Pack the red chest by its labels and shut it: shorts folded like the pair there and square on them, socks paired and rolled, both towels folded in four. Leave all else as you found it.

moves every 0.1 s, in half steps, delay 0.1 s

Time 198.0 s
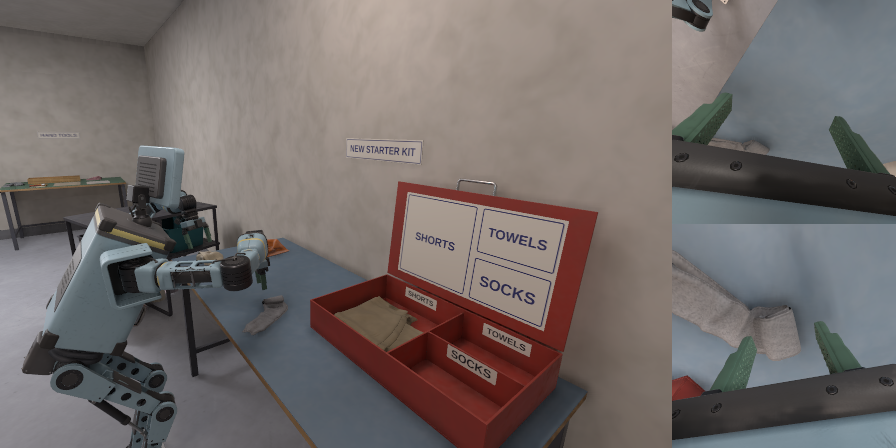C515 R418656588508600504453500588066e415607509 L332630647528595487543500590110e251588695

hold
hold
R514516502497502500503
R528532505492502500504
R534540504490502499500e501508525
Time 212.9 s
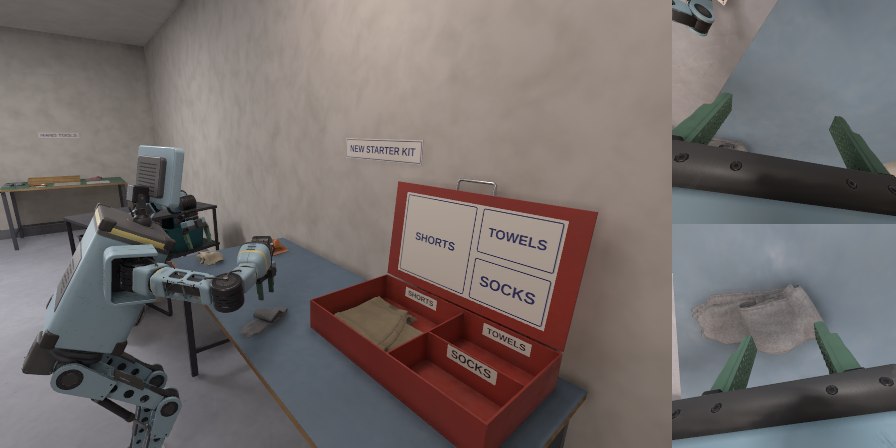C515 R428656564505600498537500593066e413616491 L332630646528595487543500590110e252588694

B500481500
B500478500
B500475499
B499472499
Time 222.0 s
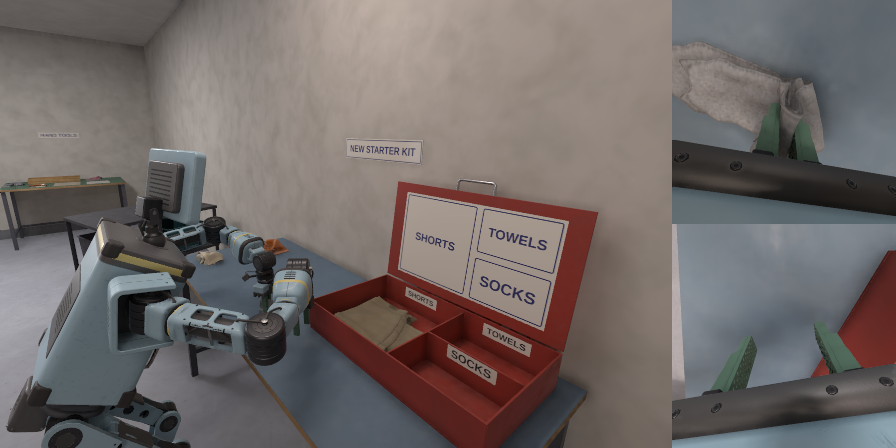C515 R470656504505600498538500592066e454616431 L427672565500600500536500593011e365598607

L502460504e494478500
L502462507e493480502
L502464507
L503474503
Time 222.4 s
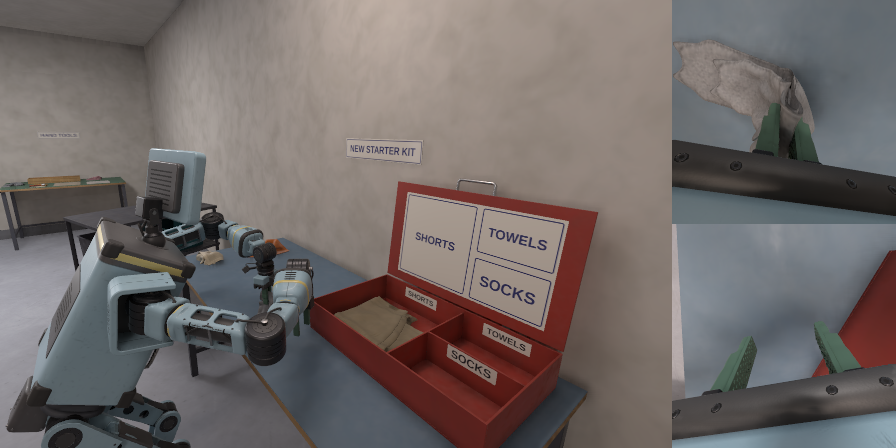C515 R470657504505600498538500592066e454616431 L428664566500600500536500593011e364593607

L500494500
hold
hold
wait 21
L496478510500510500500
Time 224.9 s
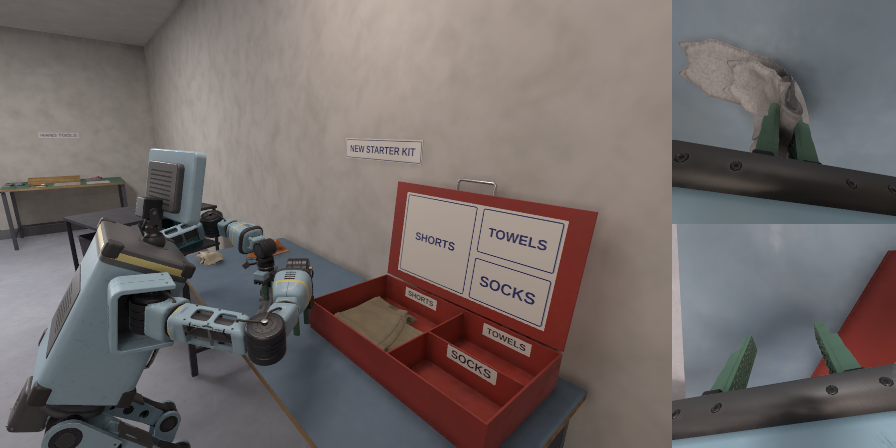C515 R470656504505600498538500592066e454616431 L428660567500600500536500593011e363592607

L494456521500518500500
L493448526500520500500
L491450524500520500500
L494450524500522500500e485476508
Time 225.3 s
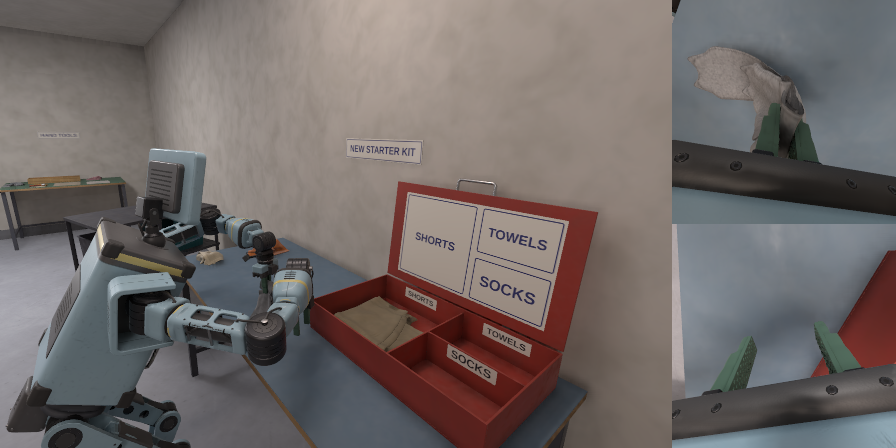C515 R470656504505600498538500592066e454616431 L427653570500600500546500589011e360589609

L494450524501522501500
L491450524500520500500
L491452524500520500500
L493450526500522500500
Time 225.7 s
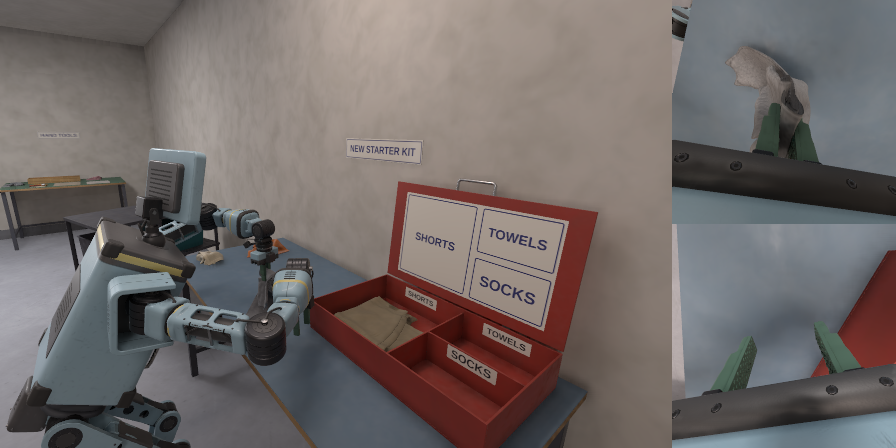C515 R470656504505600498538500592066e454616431 L425642575500600500559500581011e356584611

L493452526500522500500
L489462539500522500500e476484514
L485472554501522501500
L484478561501522501500
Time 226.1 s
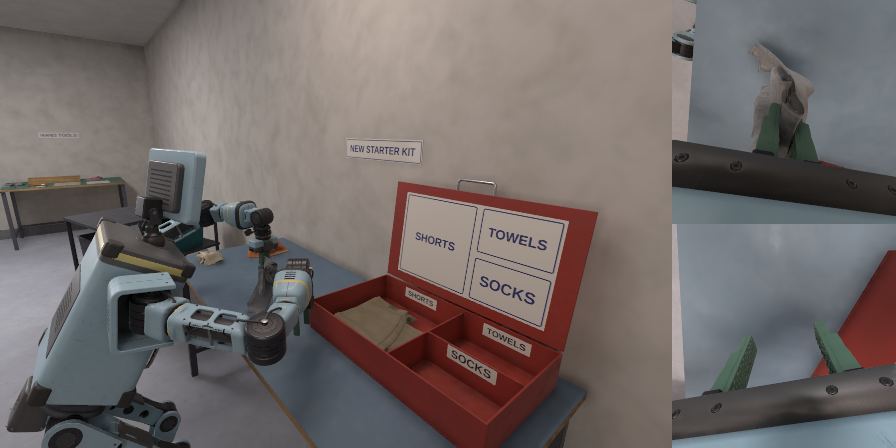C515 R470656504505600498538500592066e454616431 L423632581500600500570500571011e352581614

L484478561500522500500
L484478561500520500500
L483476560501520499500
L483476560501522499500e474494517
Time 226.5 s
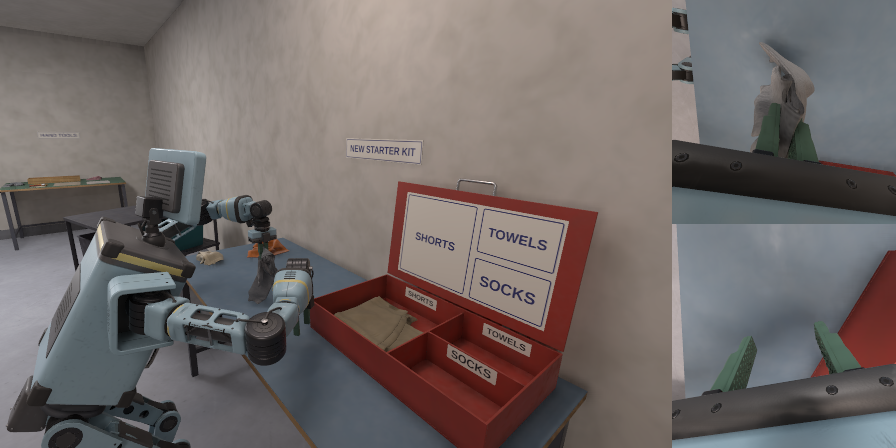C515 R470656504505600498538500592066e454616431 L419626596500600500581500558011e346581619

L484476561500522500500e475492512
L484478561501522501500
L484478559501522501500
L484474559500522500500
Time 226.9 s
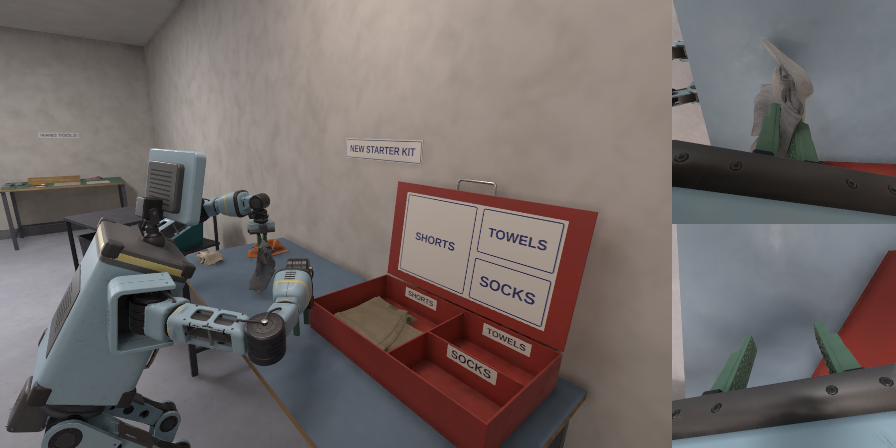C515 R470656504505600498538500592066e454616431 L415621609500600500590500544011e340580622

L484478556500520500500
L489488536501514499500
L498496511
hold
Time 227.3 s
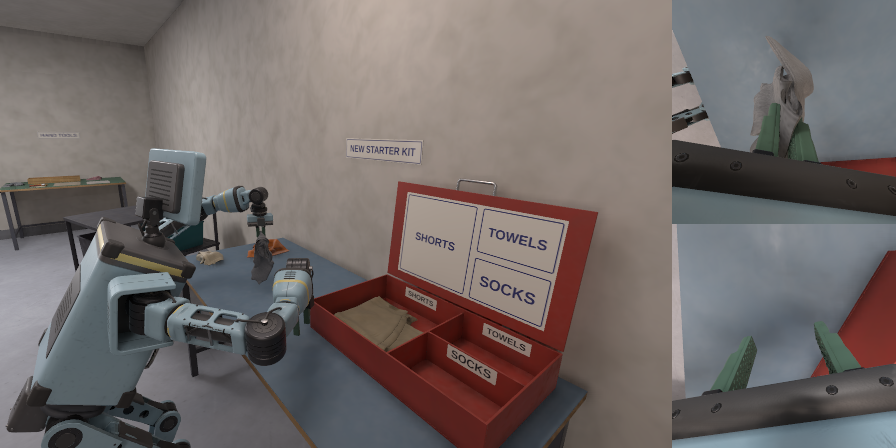C515 R470656504505600498538500592066e454616431 L412617620500600500595500533010e337581624

hold
hold
hold
hold
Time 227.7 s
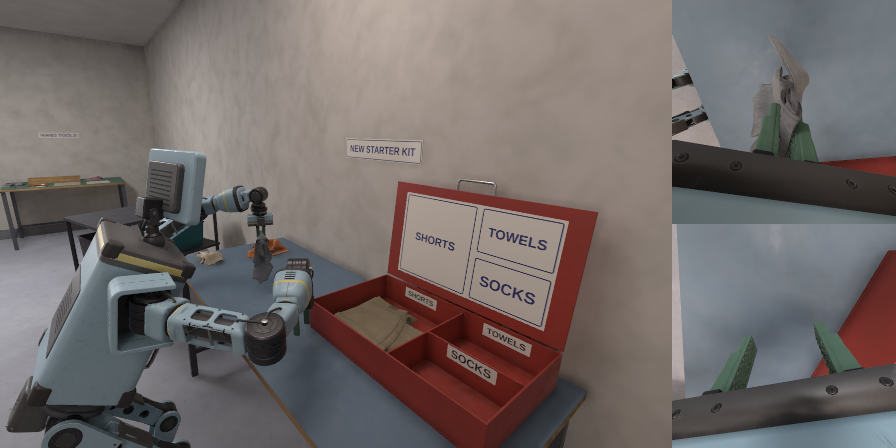C515 R470656504505600498538500592066e454616431 L412617620500600500595500531010e337581624

hold
hold
hold
hold
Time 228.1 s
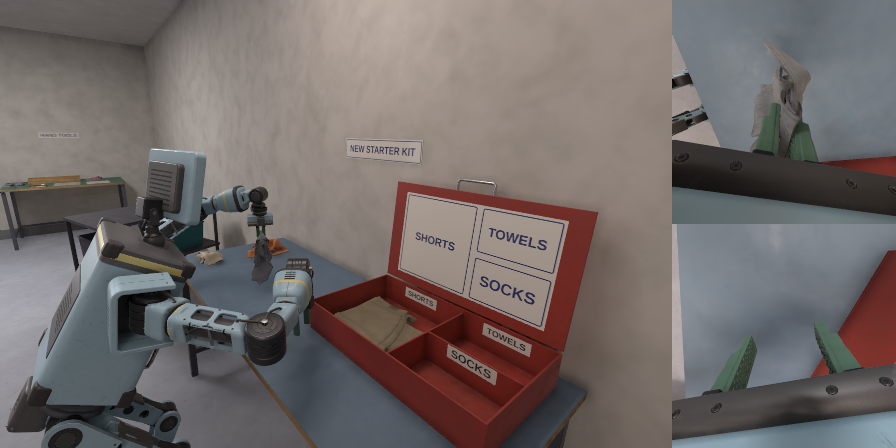C515 R470656504505600498538500592066e454616431 L412617620500600500595499531010e337581624

hold
hold
R490484502508488500500
R482468505516478501500
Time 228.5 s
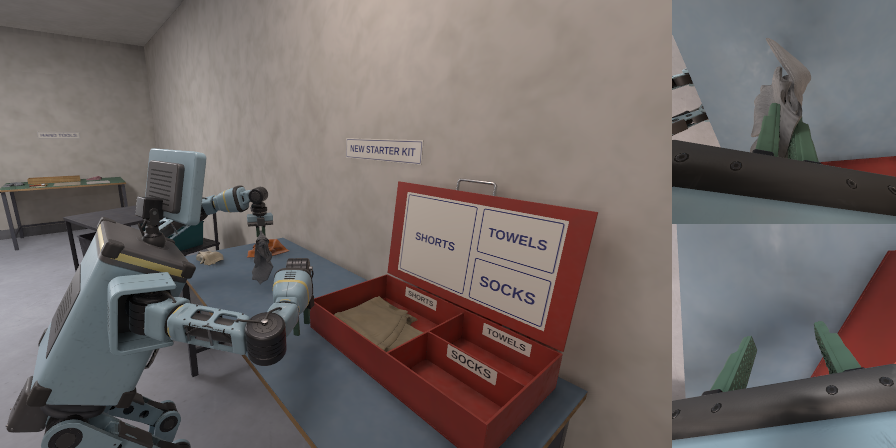C515 R470656504505600498538500592066e454616431 L412617620500600500595499531010e337581624

R479462505518474501500
R478464507518474501503
R479464508517474499500
R480464506516474501500
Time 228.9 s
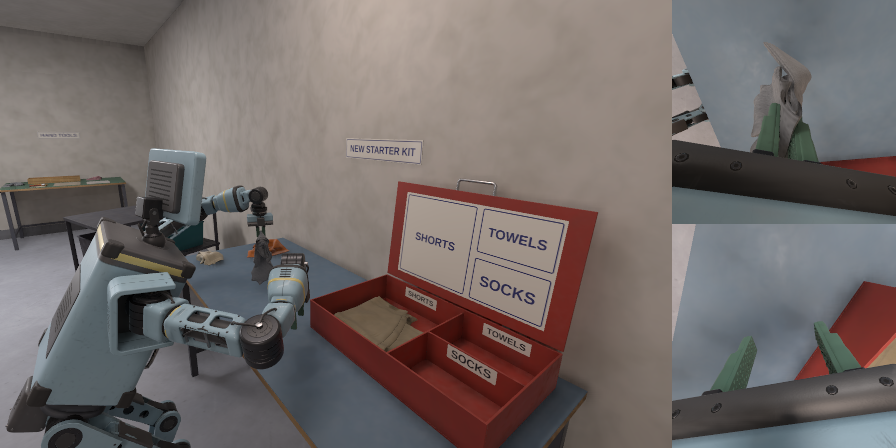C515 R465649505504599512520488597069e453615426 L412617620500600500595499531010e337581624

R480462506517474502500
R478462507518474501500
R478464507518474501500
R479464505518474501500
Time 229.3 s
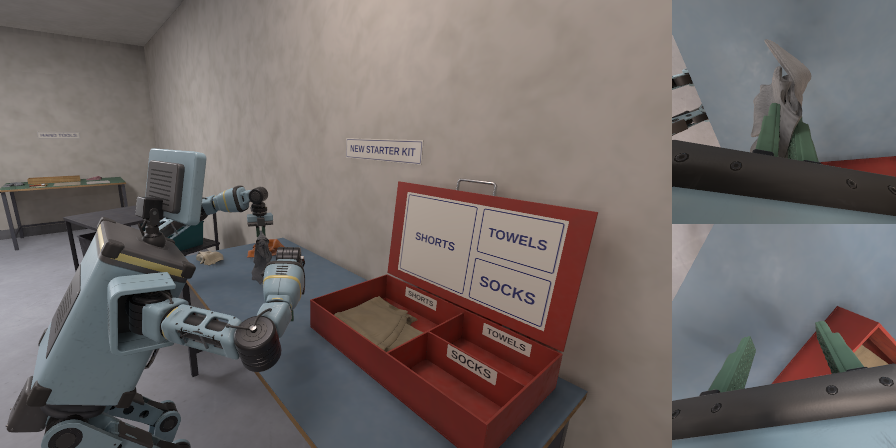C515 R461640507500597525501475597069e451613422 L412617620500600500595500531010e337581624

R480464506518474501500
R479464505517474502500e492490482
R478464507517474502500
R480464506516476501500
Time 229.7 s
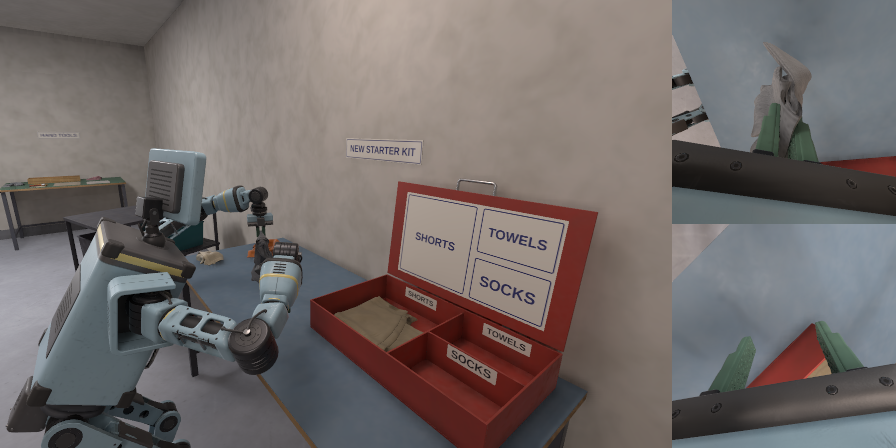C515 R457633508494593536484464592069e450612418 L412617620500600500595500531010e337581624

R489480503510486501500
hold
R500500500
R500500500500500500500
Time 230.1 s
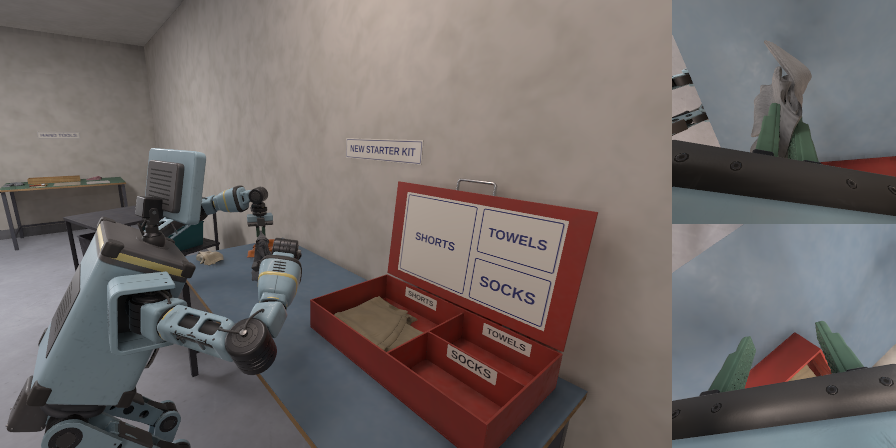C515 R453628509488589543472455585069e449611417 L412617620500600500595500531010e337581624

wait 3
R499500504501500501500
R495500514504502504500
R490498532509506508500
R485498546512508514500e508498518
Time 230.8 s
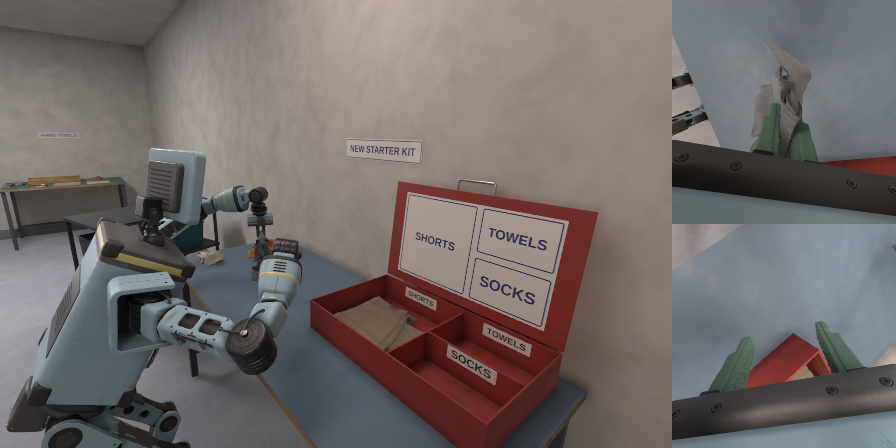C515 R453628510487588545473453584069e449612418 L412617620500600500595499531010e337581624

R478496559515512519500e509496522
R473494570516514523500e511500524
R468492579518516530500e514506535
R464488586520520535500e514504540
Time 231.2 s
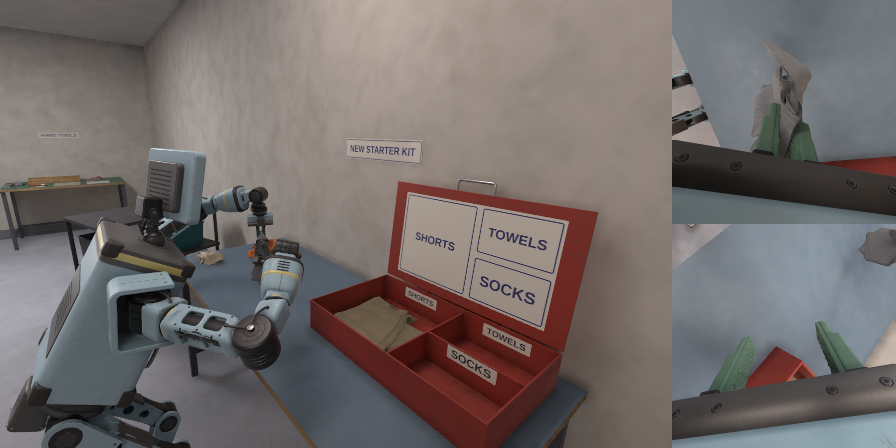C515 R448627523480581555487442580069e451612423 L412617620500600500595500531010e337580624

R461486592520522540500e513502536
R457480597520522546500e513500542
R456478598519524550500e513504548
R457478597516524553500e512502546
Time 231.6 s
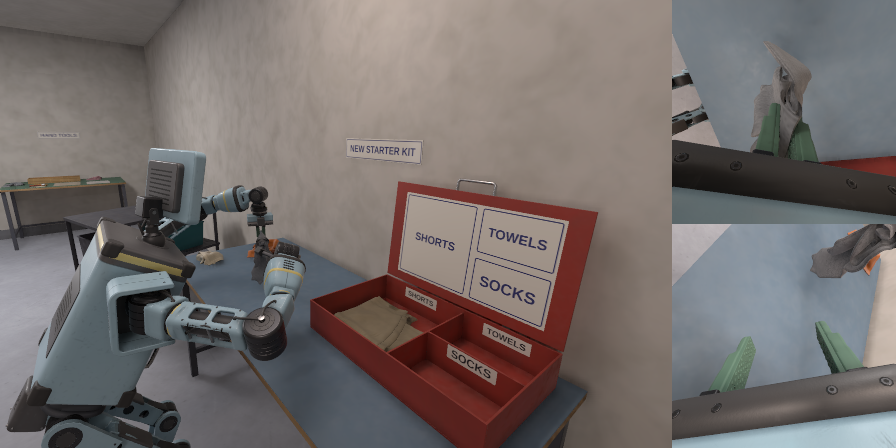C515 R441624540469566568514432572069e455612432 L412617620501600500595499531010e337581624

R458476592516524556500e509498549
R462474585514524556500e508500548
R466478581512524558500e506500546
R470480576509522558500e505500548
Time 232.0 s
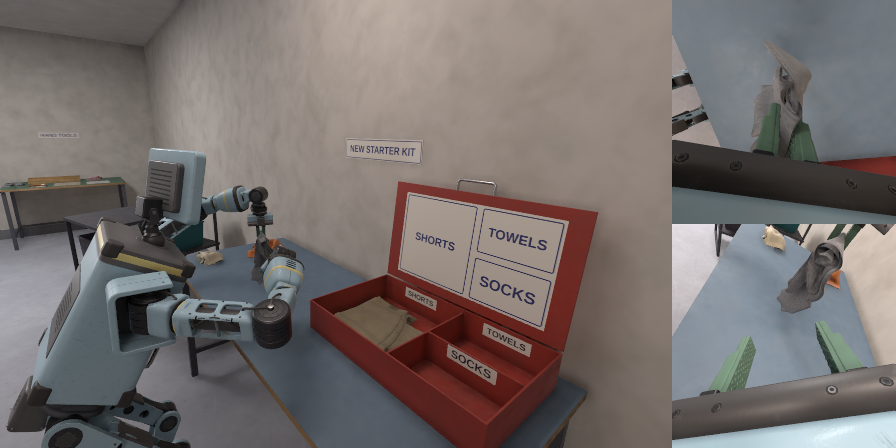C515 R430618564459539583558441556069e457612443 L412617620500600500595499531010e337581624

R477482569508520553500e502500551
R480484560508518551500e500498547
R485488552506516546500
R489492544505514542500
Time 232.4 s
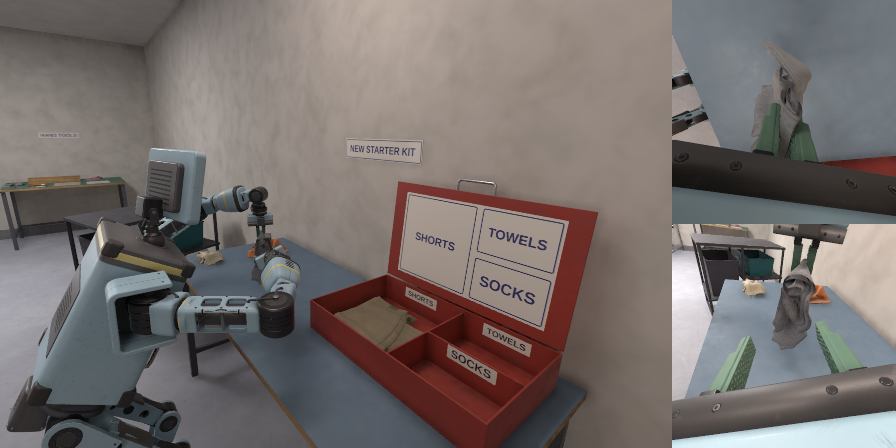C515 R425615578460519590583465544069e457612454 L412617620501600500595499531010e337580624

R492494536504512537500
R493496529503510530500
R497496521502508521500
R498498514502504515500
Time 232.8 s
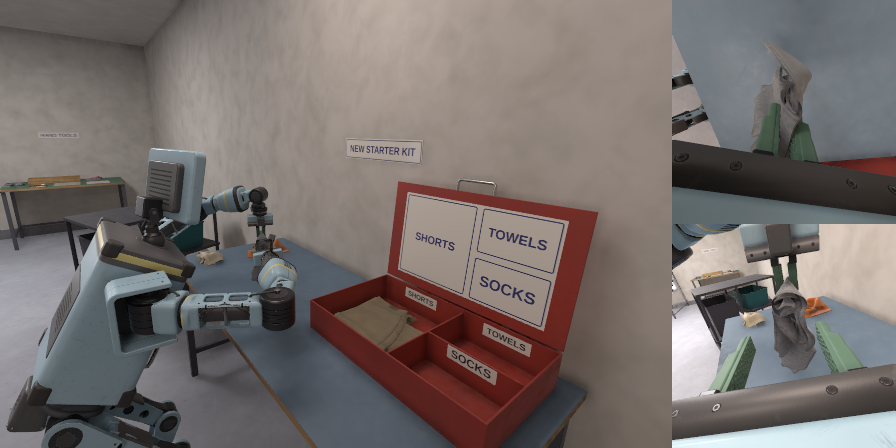C515 R422613587467503594594493534069e457611461 L412617620500600500595500531010e337581624

R500500508500502508500
hold
hold
hold
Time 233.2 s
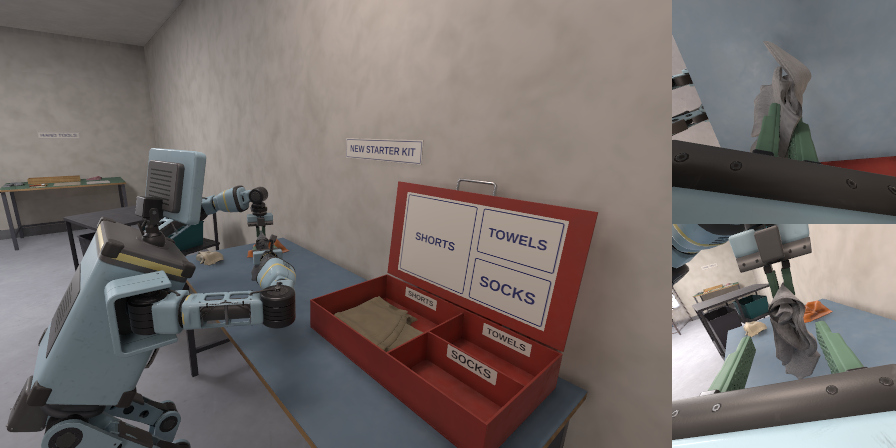C515 R422612590468500595595500532069e457611463 L412617620500600500595500531010e337581624

hold
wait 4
R500500500500500500505 L502504483
R500500500500500500508 L506508467
L506508462
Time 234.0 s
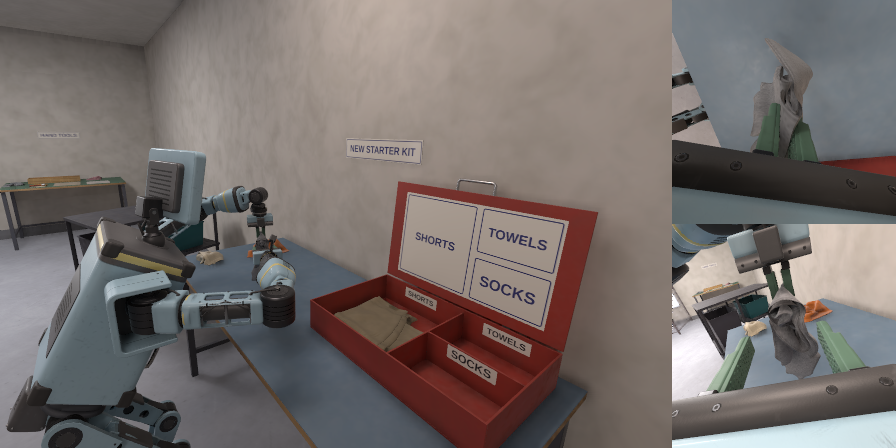C515 R422613590468500595595500532077e457611463 L412618618501600500595499531010e337581624

R500500500500500500503 L506508462e508496494
L506508462e508490491
R500500500500500500497 L506508462e512496492
L508506461e517498491
